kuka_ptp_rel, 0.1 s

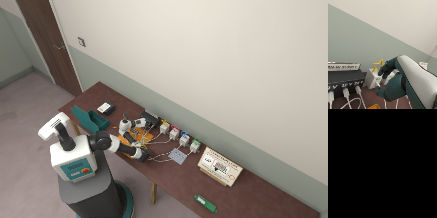R joints -23 44 114 -27 -104 118, 269 -565 171, 16 -54 -82, -23 -83 50, 26, tips 15 26 125, 24 67 126, 6 67 125, -10 41 66, -21 39 60. Torso joints 412. Base. Camera -749 -214 1617, 58 -30 -76, -41 -91 4

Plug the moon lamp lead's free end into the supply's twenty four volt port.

END
